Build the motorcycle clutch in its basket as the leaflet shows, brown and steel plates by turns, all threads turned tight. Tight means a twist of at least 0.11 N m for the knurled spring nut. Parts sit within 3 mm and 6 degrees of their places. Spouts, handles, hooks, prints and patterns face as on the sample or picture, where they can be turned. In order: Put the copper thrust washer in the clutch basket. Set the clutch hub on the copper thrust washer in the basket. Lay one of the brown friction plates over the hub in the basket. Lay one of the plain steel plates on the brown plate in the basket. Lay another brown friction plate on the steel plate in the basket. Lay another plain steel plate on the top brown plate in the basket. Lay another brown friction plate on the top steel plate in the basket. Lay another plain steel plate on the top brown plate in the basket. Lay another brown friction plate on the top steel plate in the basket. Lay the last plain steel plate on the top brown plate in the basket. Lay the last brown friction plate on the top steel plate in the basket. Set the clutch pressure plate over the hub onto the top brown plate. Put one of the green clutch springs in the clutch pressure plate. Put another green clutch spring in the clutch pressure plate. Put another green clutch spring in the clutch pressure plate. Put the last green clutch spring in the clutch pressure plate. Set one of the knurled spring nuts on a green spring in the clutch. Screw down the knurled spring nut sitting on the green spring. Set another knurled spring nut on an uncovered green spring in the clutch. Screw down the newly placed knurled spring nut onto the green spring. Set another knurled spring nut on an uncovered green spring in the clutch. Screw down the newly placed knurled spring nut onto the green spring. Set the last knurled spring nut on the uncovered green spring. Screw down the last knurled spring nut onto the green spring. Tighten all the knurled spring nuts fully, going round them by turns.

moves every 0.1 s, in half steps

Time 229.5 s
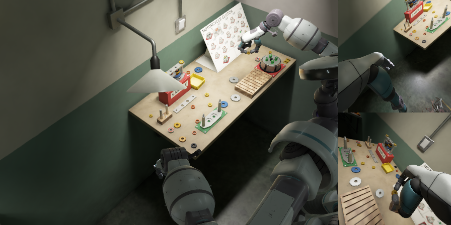C547 R598806651500600500401500512005t524539633i527573635m509555579e710783590 L486795432515597480558475423119t522514652i530370654m506370654e527712316

R602562542499496498500
R602562542501494498500
R602562542501494498500
R603562540500496500500
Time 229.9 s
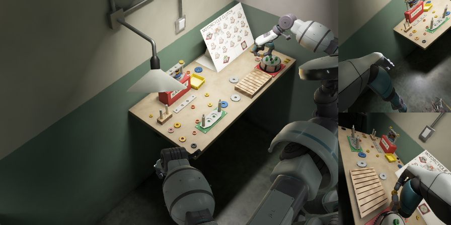C547 R621820660500600499400500508005t524539633i527573635m509555579e724780585 L486795432515597480558475423119t522514652i530370654m506370654e527712316

R599558539500496500500
R591554537499496498500
R569542528
R545528519501498498500t502505498m500501499
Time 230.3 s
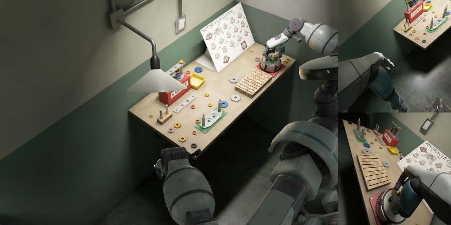C547 R638830667500600499400500506005t524539633i527573635m509555579e730780581 L486795432515597480558475423119t522514652i530370654m506370654e527712316

R521514508
hold
hold
R500498500
